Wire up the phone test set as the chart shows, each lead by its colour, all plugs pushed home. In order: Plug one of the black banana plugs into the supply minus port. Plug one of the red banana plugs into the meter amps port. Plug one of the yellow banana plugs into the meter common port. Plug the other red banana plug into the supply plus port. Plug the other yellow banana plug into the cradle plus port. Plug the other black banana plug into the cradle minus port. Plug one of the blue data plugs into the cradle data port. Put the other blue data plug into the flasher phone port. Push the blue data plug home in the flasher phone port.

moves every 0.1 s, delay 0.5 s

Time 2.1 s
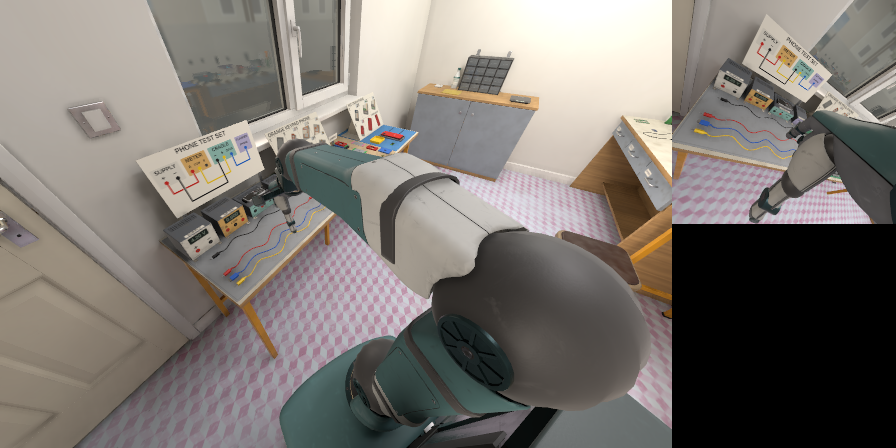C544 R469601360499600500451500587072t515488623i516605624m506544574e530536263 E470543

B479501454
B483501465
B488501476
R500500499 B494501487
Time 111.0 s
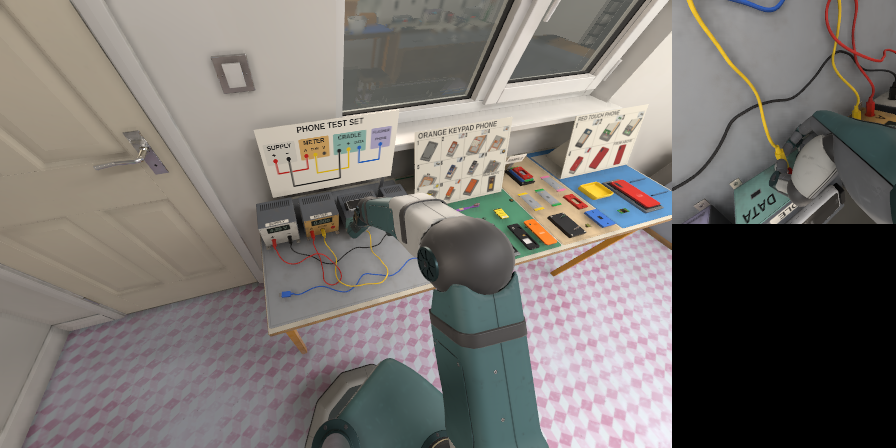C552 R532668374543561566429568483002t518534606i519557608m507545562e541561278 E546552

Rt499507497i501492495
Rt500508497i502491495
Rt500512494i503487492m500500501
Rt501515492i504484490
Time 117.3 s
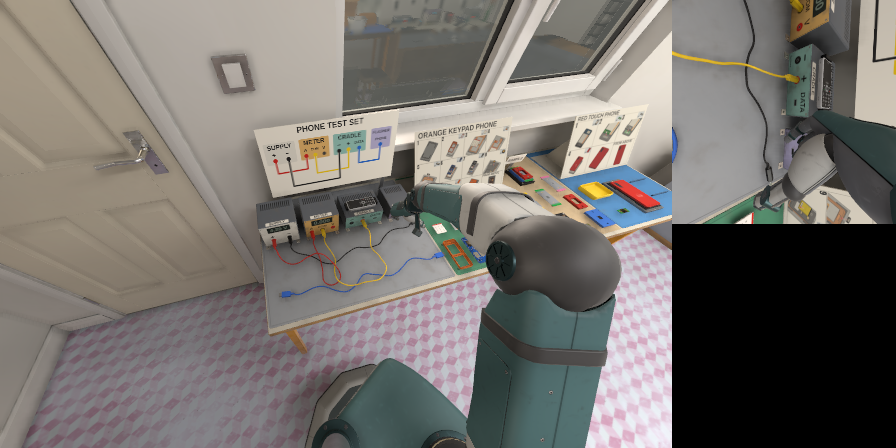C552 R571657368555583512433534566057t515497624i515596625m506544575e557553272 E546552

R510503503503506503500
R505501501
hold
R501500500500500500500
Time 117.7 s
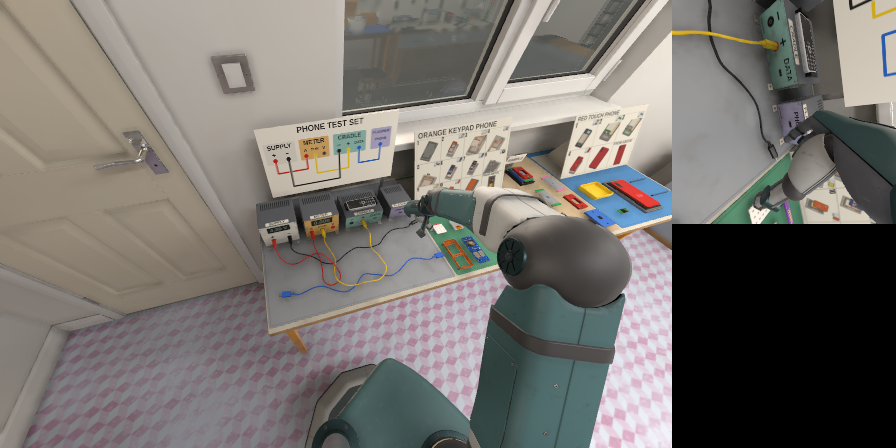C552 R581660370548587507450521584057t515497624i515596625m506544575e561554273 E546552

hold
R500501500
R499505502
R499510504
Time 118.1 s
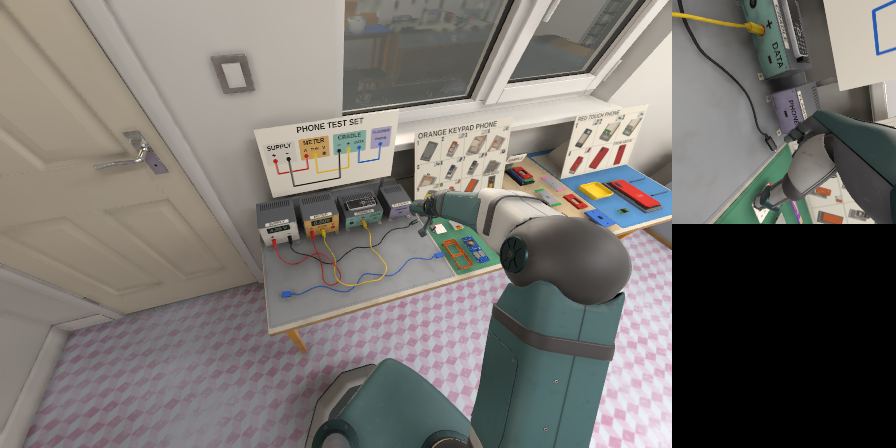C552 R584661371546589506457516589057t515497624i515596625m506544575e563555274 E546552

R499515504
R499516502
R500514498
R502510493
R503505487
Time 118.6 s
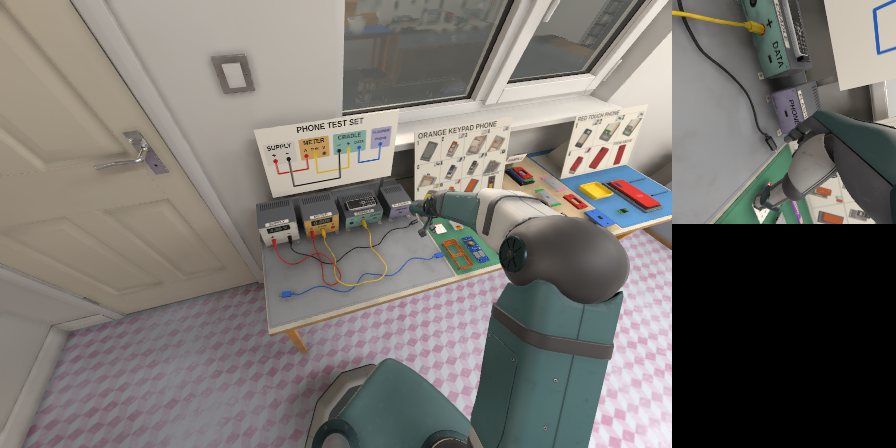C552 R584662372545589506457516589057t515497624i515596625m506544575e564557276 E546552

R504500485500501500500
R503494489
R502489494
R501486499
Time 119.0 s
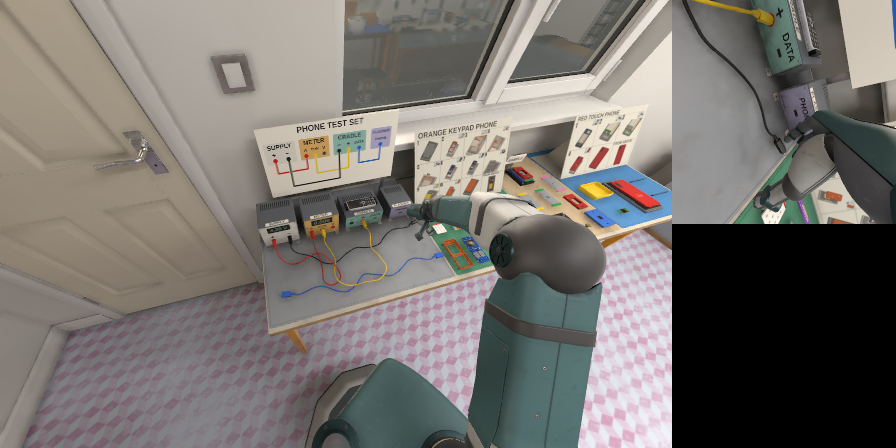C552 R584668372545589506457516589057t515497624i515596625m506544575e564559278 E546552

R501486501
R500491501
hold
hold
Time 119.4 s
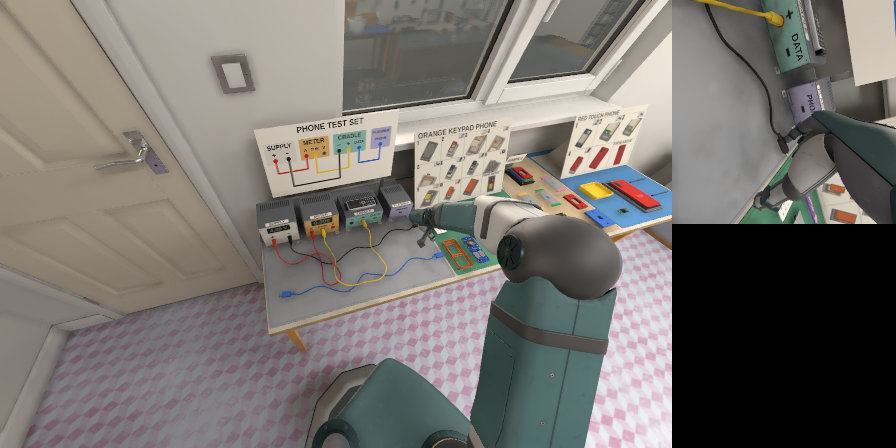C552 R585668367546589506458516589057t515497624i515596625m506544575e564557275 E546552

hold
R500500500501500500500t500507499i500491496
Rt500511493i500488491
R499501500502499499500t500512489i500487486
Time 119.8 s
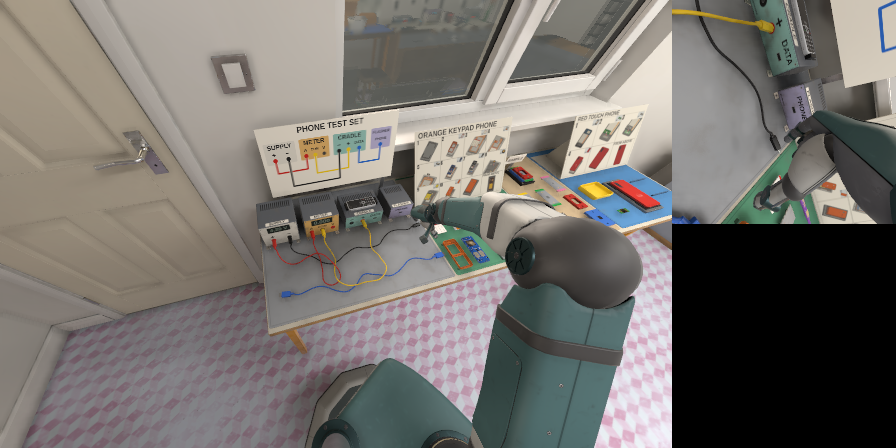C552 R585663367546589506458516589057t515497624i515596625m506544575e564554273 E546552

R498501500502499499500t501512483i501489485
R498501500502499499500t501511487i501490490
R498501500503499499500t501513492i501490496
R498501500503499499500t501510497
R498500500503499499500t501508499i501495500
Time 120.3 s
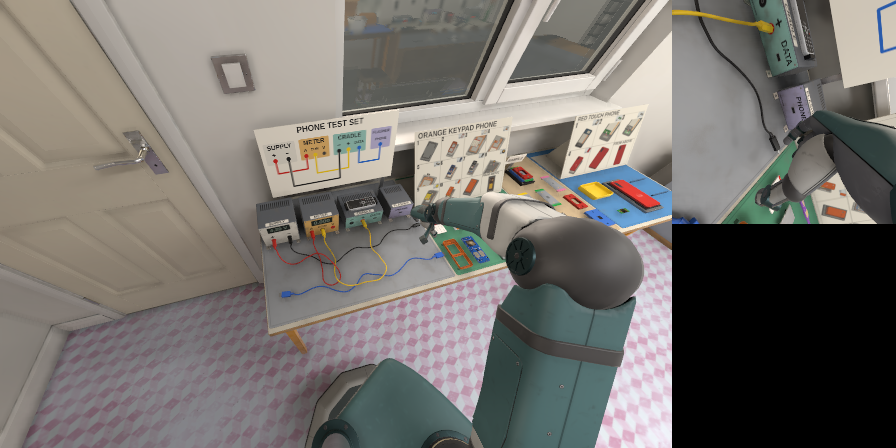C552 R585663367546589506458515589046t516504623i515587622m506544575e564554273 E546552

R498501499503498499500
R498501499502498499500t499499499i501496498m500500499
R498500500503499499500t499497500i500497500
R498501500503499499500t500501500
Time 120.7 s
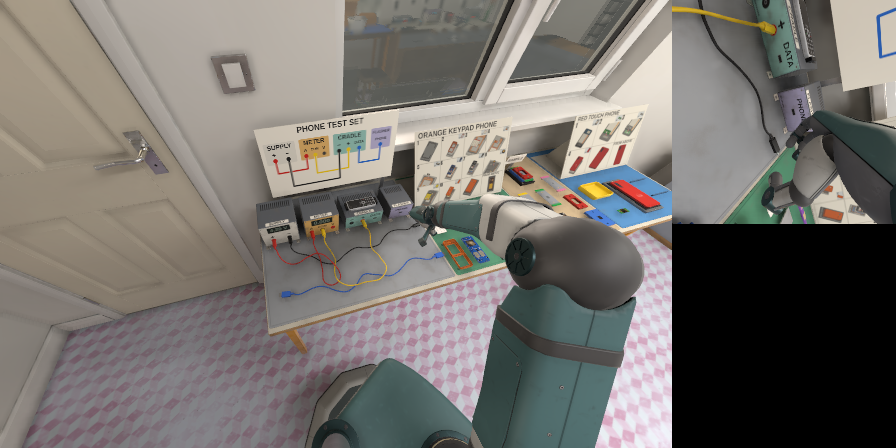C552 R584664367547587511456512589022t517520607i517572608m506544575e563554272 E546552

R498501500503498499500
R498501500503498499500
R498501500503499499500t500505499i501494498m500500499
R498501500502499499500t500501500i500499500m500500501
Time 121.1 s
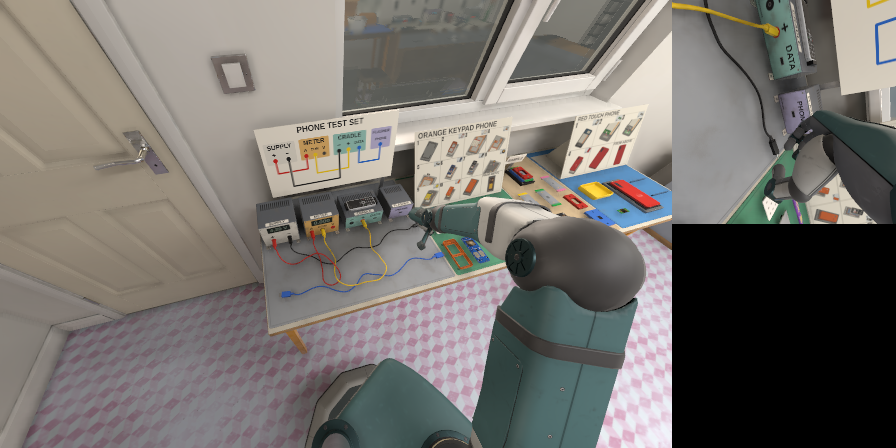C552 R584664367548586515455510589015t517526606i517568607m506544575e563554272 E546552

R498501500502499499500t500503499i500497499m500500499
R499500500502499499500t500499501i499503501m500500501
R499500500
R499500500501499499500
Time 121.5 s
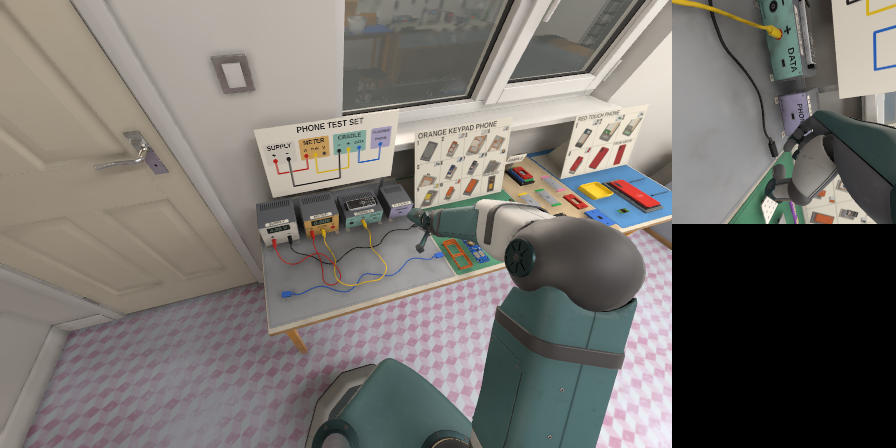C552 R583664368550584520453507588013t517526606i517566608m507544574e563553272 E546552

Ri500501500
hold
hold
R501502503500502502500
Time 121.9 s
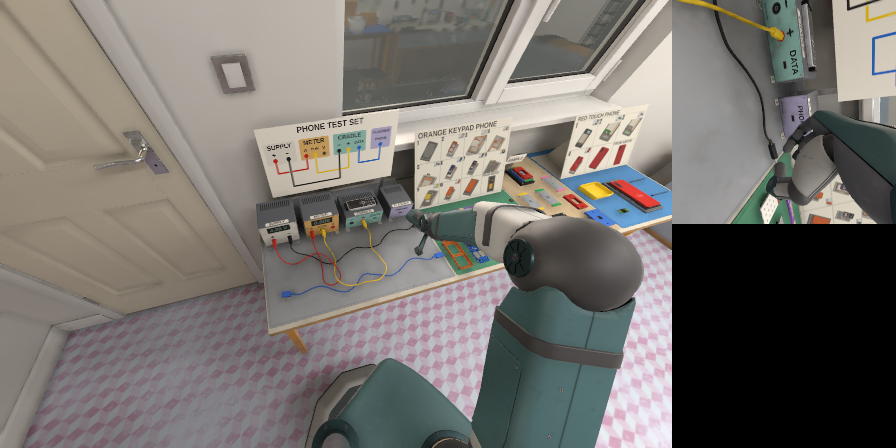C552 R582664368551583523452505588009t517529606i518564607m507544573e562553272 E546552

R501504507500504504500
R502506510500505505500
R503508512500505505500
R503509514500506506500
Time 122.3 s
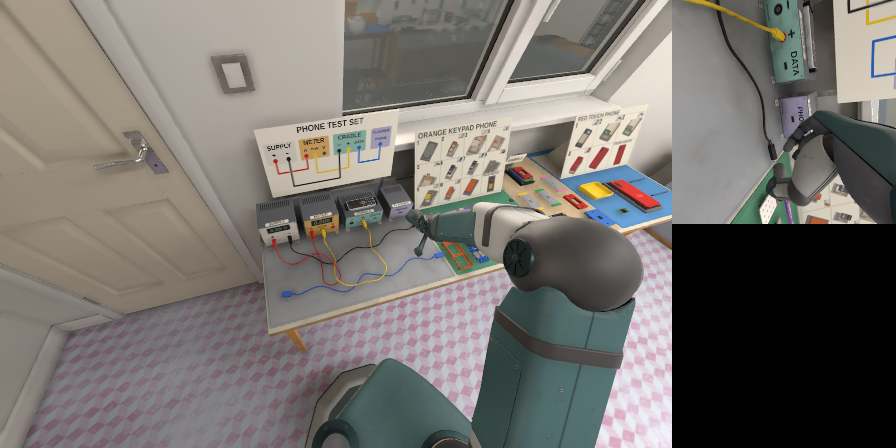C552 R582664368551582524451505587012t517528607i517566608m507544574e562553272 E546552

R502511514500506506500
R502513511500505505500
R501514507500503503500
R500513503
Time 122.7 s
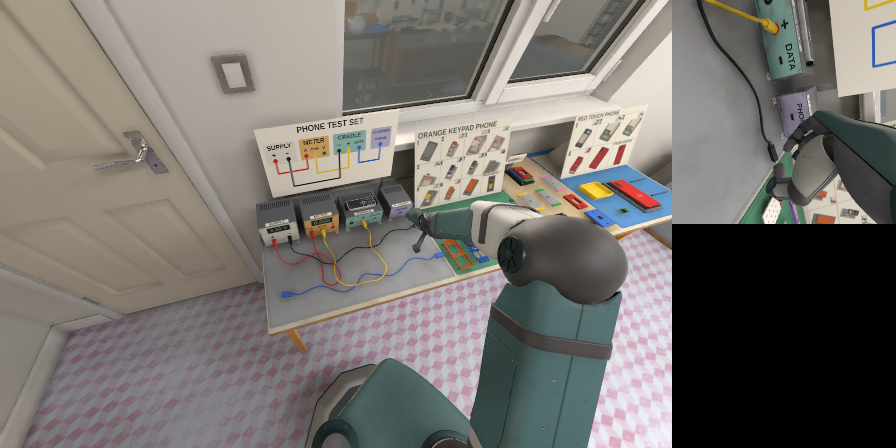C552 R583667372547586521457502590012t517528607i517566608m507544574e563557275 E546552

R500509501
R500504500
hold
hold
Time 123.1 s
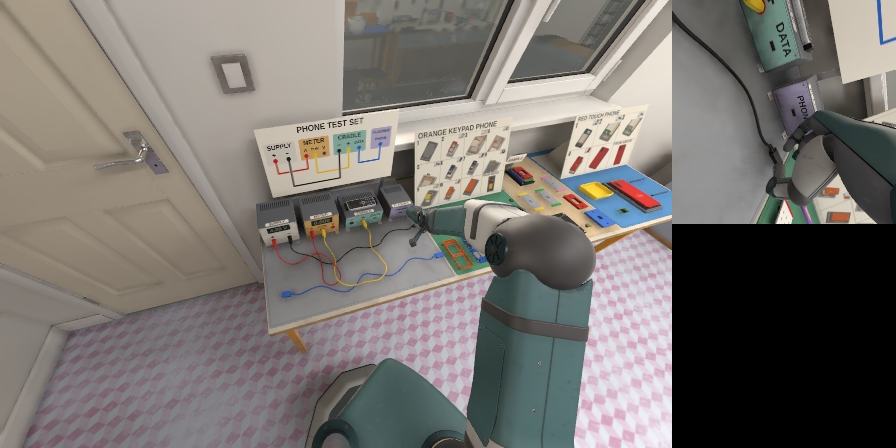C552 R583672376542589517464499593012t517528607i517566608m507544574e564561279 E546552

R500501500t500505500i500495500
hold
hold
Ri501495500
hold
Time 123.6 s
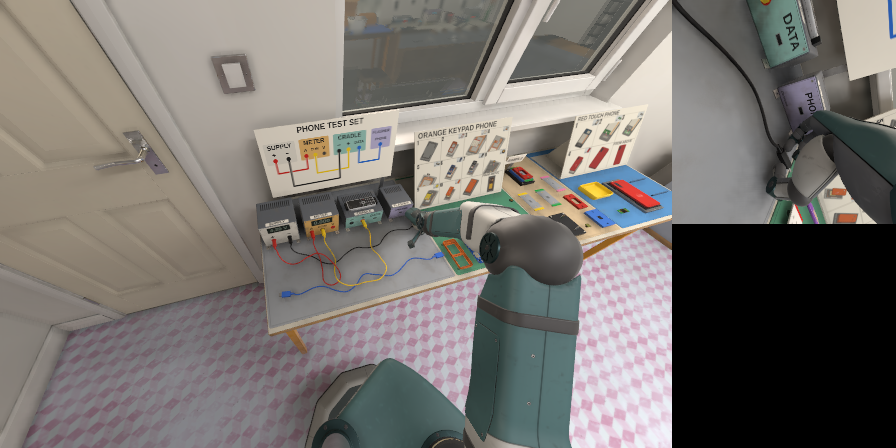C552 R583675377542589517464499593011t517528606i517566608m507544574e564564281 E546552

Rt500497500i500495500
Rt500496500i500496501
Ri500496501
Ri501496500
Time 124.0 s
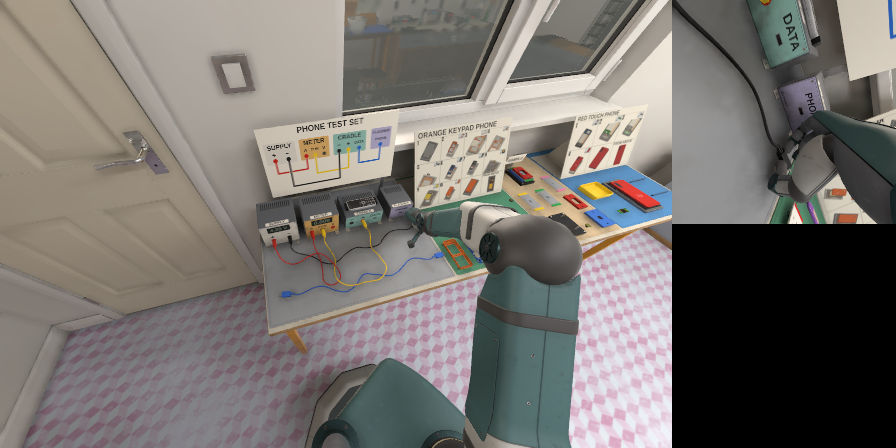C552 R583675377542589517464499593005t517533606i518562607m507544574e564564281 E546552

Ri501495500
Rt501501500i500499500
Rt501505498i500498498m500500499
Rt501508497i501495497m500500497
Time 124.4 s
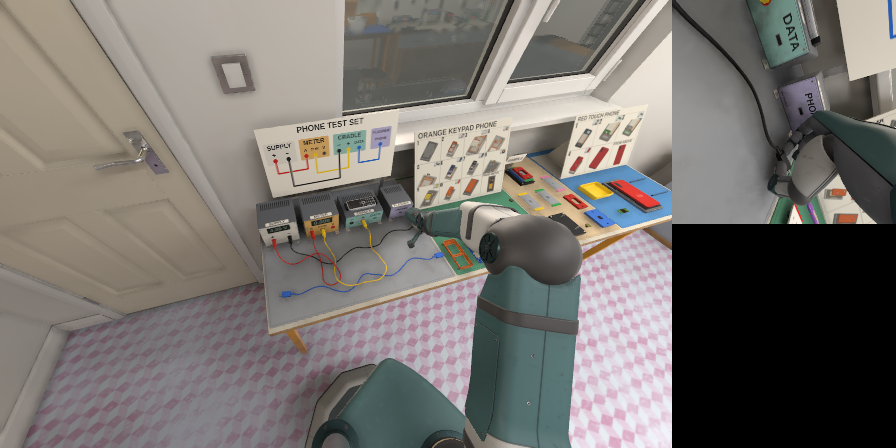C552 R583675377542589517464499593005t517530606i519556608m507544574e564564281 E546552

Rt501509496i502493496
R500498499i502491495m500500497
R499493499i501491495m500500497
R499483497m500500497
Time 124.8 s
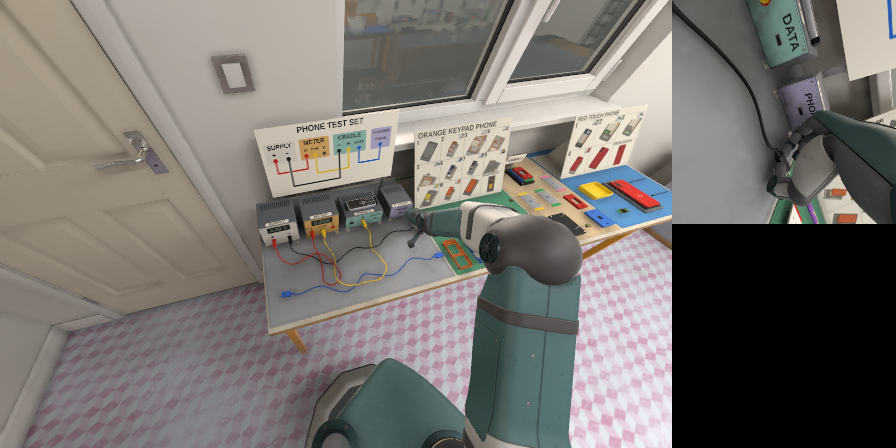C552 R583675377542589517464499593004t517530607i519554608m507544574e564564281 E546552

R498471496t500503497i500493496m500500497
R492465493499497499500t499500498i500496497m500500497
R483462489496492496500i501495497m500500497
R475469486494486492500t500501498m500500497
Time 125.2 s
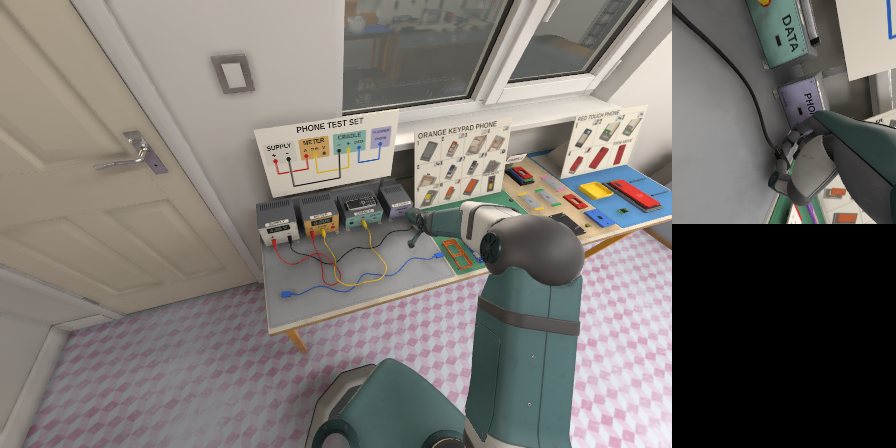C552 R583674376542589517464499593001t518533606i521555608m507544571e564563281 E546552

R467485485492480488500t500503498i501494497m500500497
R462498485491475486500t500504498
R461503485490474486500t500505498i501493496m500501498
R461503485491474486500t500505497i502491495
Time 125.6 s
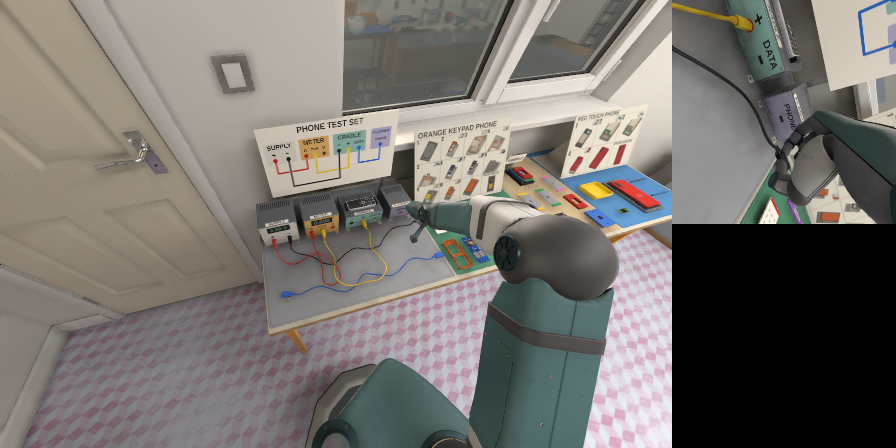C552 R579660373544588518459502591002t518532606i519555608m507544567e561554273 E546552

R461504485492473487500t500506496i502490494
R461504485492473487500
R462504485493473488500
R462504485493473488500t500505497i502491495
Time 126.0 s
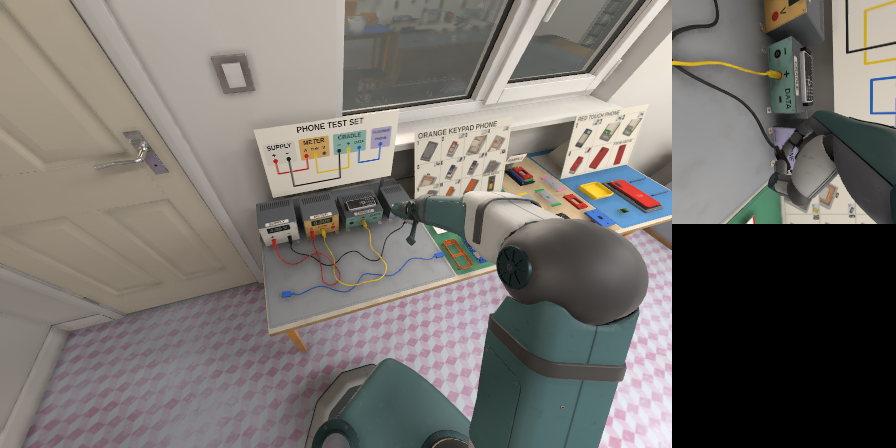C552 R564656367553581524433523570002t518533607i519556608m507544564e555550268 E546552

R463504484493473489500t500506496i502491494
R464504486494473489500i502490494
R465505489494474490500
R468508497495478492500
